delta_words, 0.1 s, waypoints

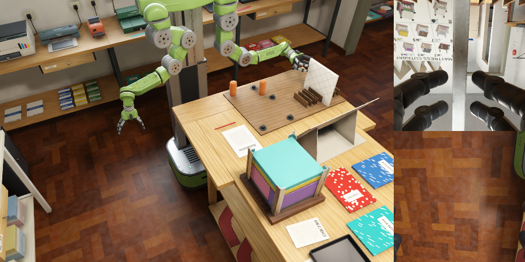R -476 1263 1322, -11 99 -8, 91 14 40, 126, tips 18 -74 147, 18 74 147, -18 74 147, -18 -74 147. L 628 1043 1572, 44 0 -90, 90 0 44, 24, tips 19 20 147, 18 -20 147, -18 -19 146, -18 20 146. Base. Camera 2070, -4 70 71, 100 6 0

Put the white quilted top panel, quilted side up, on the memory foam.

R right 0 tipaway 0t500500500i500500500m500500500r500500500 L left 1 near 1 tipleft 1 close 1t500500500i500501499m500500500r500499500 B500500500
